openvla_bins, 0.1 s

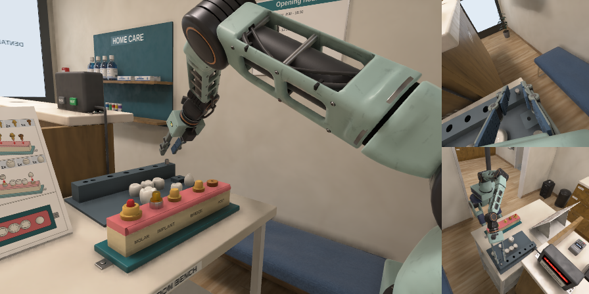R -178 6 950, -47 52 72, 81 -9 59, 32. Camera 315, 4 -98 -20

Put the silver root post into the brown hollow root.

126 133 131 128 128 128 59
